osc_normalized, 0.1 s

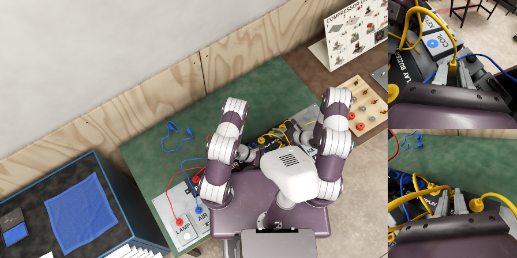R 378 -80 69, 41 71 -58, 87 -50 0, 15. L 233 -62 60, -15 -82 -55, -98 18 0, 25. Base. Camera -220 128 1554, 39 11 -91, 0 -99 -12

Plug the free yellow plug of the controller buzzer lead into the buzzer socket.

[0.000, 0.000, 0.000, 0.000, 0.000, 0.000, 1.00, 0.002, 0.005, 0.013, 0.014, -0.007, 0.000, 0.47, 0.000, 0.000, 0.000]
